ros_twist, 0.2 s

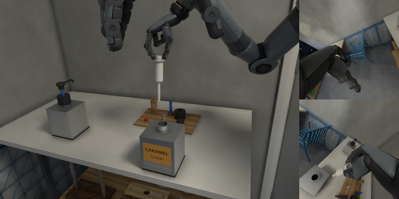R 513 -383 1164, 8 11 -99, 90 -43 2, 21, tips 17 27 124, 25 63 124, 6 65 124, -14 43 57. L 570 87 1291, 0 0 -100, -100 0 0, 96, tips 17 13 122, 29 -106 123, 6 -107 125, -18 -107 121. Base. Camera 620 357 1322, -8 -92 -39, -99 12 -6

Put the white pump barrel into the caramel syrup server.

right_twist: {linear: {x: 0.004, y: 0.231, z: -0.014}, angular: {x: 0.06, y: -0.05, z: 0.03}}
right_gripper: {position: 0.006}
right_thumb: {thumb_x: 0.000, thumb_y: 0.000, thumb_z: 0.000}
right_index: {index_x: 0.000, index_y: 0.000, index_z: 0.000}
right_middle: {middle_x: 0.000, middle_y: 0.000, middle_z: 0.000}
right_ring: {ring_x: 0.000, ring_y: 0.000, ring_z: 0.000}
left_twist: {linear: {x: 0.000, y: 0.000, z: 0.000}, angular: {x: 0.00, y: 0.00, z: 0.00}}
left_gripper: {position: 0.096}
left_thumb: {thumb_x: 0.000, thumb_y: 0.000, thumb_z: 0.000}
left_index: {index_x: 0.000, index_y: 0.000, index_z: 0.000}
left_middle: {middle_x: 0.000, middle_y: 0.000, middle_z: 0.000}
left_ring: {ring_x: 0.000, ring_y: 0.000, ring_z: 0.000}
cmd_vel: {linear: {x: 0.000, y: 0.000}, angular: {z: 0.00}}
